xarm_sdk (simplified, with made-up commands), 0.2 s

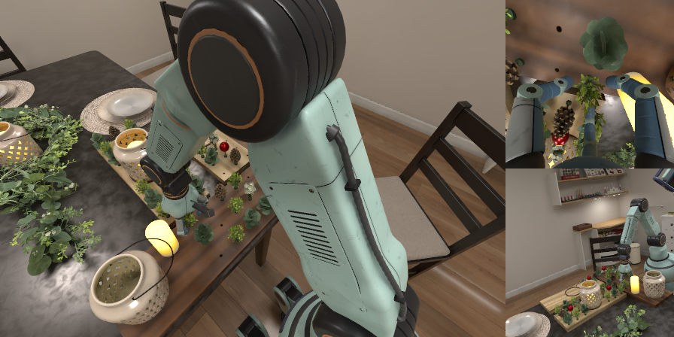R 399 85 74, 6 1 -100, 17 99 2, 56, tips 0 -36 146, 31 18 146, -31 18 146. Base. Head -42 50. Camera 35 158 676, 48 -43 -76, -67 -74 0
arm.set_servo_cartesian([399.2, 85.1, 74.0, 178.6, 3.3, 170.1])
arm.set_gripper_position(333)
arm.move_thumb(0.0, -35.9, 146.3)
arm.move_index(31.1, 18.0, 146.3)
arm.move_middle(-31.1, 17.6, 146.3)
base.move(0.0, 0.0, 0.0)
head.move(-42.0, 49.8)

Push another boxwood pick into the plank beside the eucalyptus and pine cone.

arm.set_servo_cartesian([398.9, 84.9, 74.0, 178.6, 3.3, 170.1])
arm.set_gripper_position(305)
arm.move_thumb(0.0, -31.9, 146.3)
arm.move_index(27.1, 16.0, 146.3)
arm.move_middle(-27.1, 15.6, 146.3)
base.move(-0.2, 0.2, 0.0)
